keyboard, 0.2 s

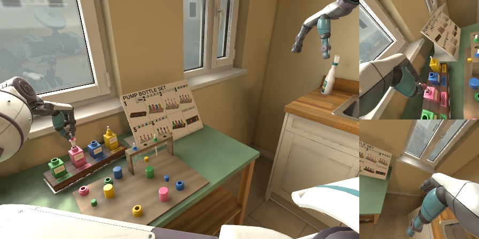R 499 135 814, 0 100 0, -24 0 97, 119, tips 21 -14 152, 30 130 154, 6 130 155. L -440 414 687, 4 100 7, -15 8 -99, 0, tips 21 -44 153, 25 -67 155, 9 -55 83. Base. Camera 1455, -1 46 89, 100 2 0

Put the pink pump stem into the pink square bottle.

L> f14
